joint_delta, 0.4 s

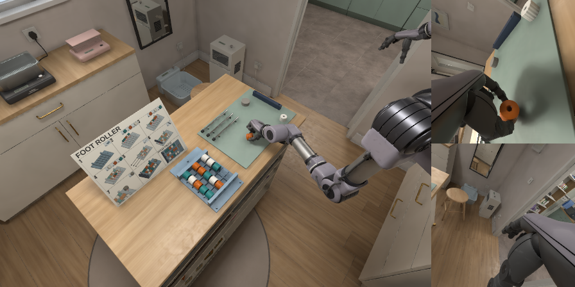R joints -30 114 127 40 -34 81, 487 -386 1201, 0 0 -100, 100 0 0, 96, tips 15 -12 123, 26 105 124, 5 106 125, -16 106 122, -40 102 103. L joints -3 -2 90 -11 -37 -28, 501 301 892, 26 42 -87, -91 40 -8, 18, tips 14 -23 124, 22 -67 125, 5 -45 63, -12 -43 56, -28 -40 51. Torso joints 781. Base. Camera -110 738 1837, 54 -22 -81, -37 -93 0

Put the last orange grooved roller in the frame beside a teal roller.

R501499501502499497500 L540568512729352494485t503489498i499511497m500500500r500500500l500500500 B500500500
